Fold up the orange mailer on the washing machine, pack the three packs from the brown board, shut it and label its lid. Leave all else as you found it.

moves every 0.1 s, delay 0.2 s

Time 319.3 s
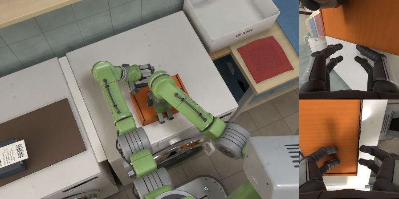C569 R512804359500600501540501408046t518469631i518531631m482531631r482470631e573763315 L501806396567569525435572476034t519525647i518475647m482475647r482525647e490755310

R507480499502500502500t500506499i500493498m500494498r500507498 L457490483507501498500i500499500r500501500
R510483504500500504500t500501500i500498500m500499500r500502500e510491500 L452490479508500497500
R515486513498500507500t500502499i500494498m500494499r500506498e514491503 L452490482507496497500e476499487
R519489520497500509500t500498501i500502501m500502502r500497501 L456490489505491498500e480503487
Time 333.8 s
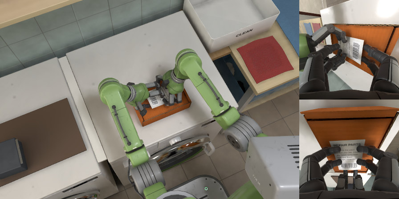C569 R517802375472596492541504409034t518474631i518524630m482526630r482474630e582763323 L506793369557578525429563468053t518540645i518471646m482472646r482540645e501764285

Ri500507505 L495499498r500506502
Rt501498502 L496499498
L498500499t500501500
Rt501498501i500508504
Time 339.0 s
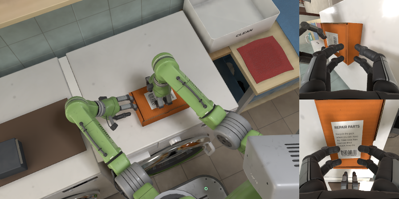C569 R511794372490600500541504409038t518473631i518528632m482527631r482473631e571755322 L481798358566569530437573472026t518521647i518479646m482479647r482521646e491764282

R543487518495500510500 L475480489501500497500
R544493519496500508500 L475480489501500498500
R544497518497500507500 L479482490501500498500
R543499517497500506500 L485486492
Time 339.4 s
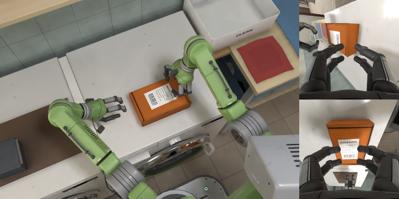C569 R528786379474596493541504409036t518474631i518526631m482526631r482473631e583753324 L471790354569566531440576473026t518521647i518479646m482479647r482521646e484757282

R537499515497499505500 L492492494
R528499511498499504500 L497496497
R518499507499500503500
Re503501502 Le499493501
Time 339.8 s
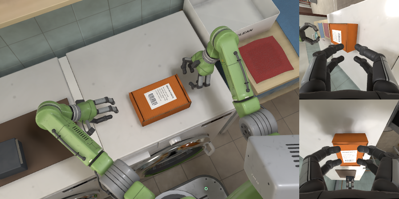C569 R543785386466593488541504409036t518474631i518526631m482526631r482473631e592753326 L465785351570564531441577474026t518521647i518479646m482479647r482521646e480751282

hold
R500500499
hold
hold
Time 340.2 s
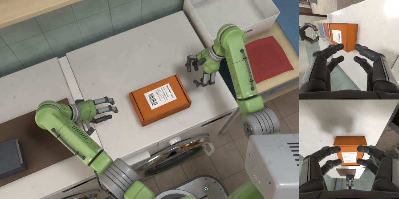C569 R546785388464592488541504409036t518474631i518526631m482526631r482473631e594753327 L465785351570564531441577474026t518521647i518479646m482479647r482521646e480748282

hold
hold
hold
hold
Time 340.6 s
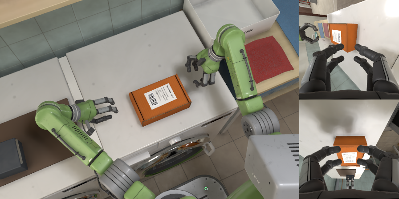C569 R546785388464593488541504409036t518474631i518526631m482526631r482473631e594753327 L465785351570564531441577474026t518521647i518479646m482479647r482521646e480749282

hold
hold
hold
hold
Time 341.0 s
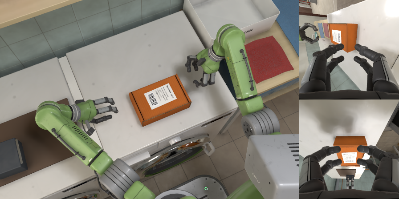C569 R546785388464593488541504409036t518474631i518526631m482526631r482473631e594753327 L465785351570564531441577474026t518521647i518479646m482479647r482521646e480749282

done
